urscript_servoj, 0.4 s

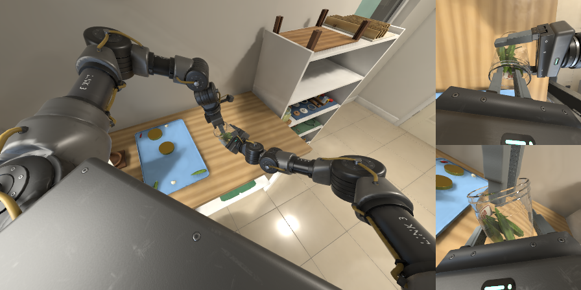R joints 67 -1 -116 73 16 -21 -136, 583 208 150, 50 80 -32, 78 -26 57, 82. L joints 98 39 -113 103 -54 -1 -78, 560 226 202, 18 -24 -95, -78 -62 1, 24. Torso joints 883. Base. Head 26 53. Camera 117 33 720, 54 26 -80, 43 -90 0
servoj([1.1775, -0.0179, -2.0309, 1.2742, 0.2778, -0.3616, -2.3655]) # right
rq_move(66) # right
servoj([1.7086, 0.6810, -1.9743, 1.8006, -0.9356, -0.0206, -1.3628]) # left
rq_move(200) # left
set_torso([0.883])
set_base([0.000, 0.000, 0.0000])
set_head([0.4492, 0.9335])

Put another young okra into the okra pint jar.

servoj([1.1808, -0.0185, -2.0287, 1.2782, 0.2706, -0.3653, -2.3616]) # right
rq_move(93) # right
servoj([1.7440, 0.7345, -1.9600, 1.8652, -0.9523, -0.0086, -1.3490]) # left
